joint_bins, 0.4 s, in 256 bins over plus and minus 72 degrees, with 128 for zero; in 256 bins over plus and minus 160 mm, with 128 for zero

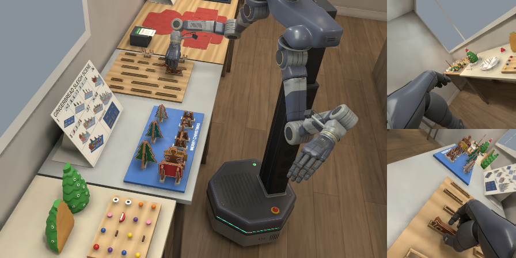R joints 78 45 -67 59 79 -86 -97, 410 -422 850, 0 0 -100, 38 93 0, 11, tips 15 29 124, 15 65 126, 7 43 74, -10 40 66, -22 39 60. L joints 91 44 2 92 50 -89 -37, 233 697 1169, 39 27 -88, -73 -49 -48, 96, tips 15 12 123, 21 -106 124, 4 -106 125, -13 -107 122, -28 -104 102. Torso joints 675. Base. Camera 818 1495 2128, -20 -72 -66, -97 22 6

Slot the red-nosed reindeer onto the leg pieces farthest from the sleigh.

128 128 128 127 128 128 128 9 128 132 128 128 122 128 128 128 128 128 128 128 128 128 128 128 128 128 128 128 128 128 255 128 128 128 128 128 128 128 128 128 128 128 128 128 128 128 128 128 128 128
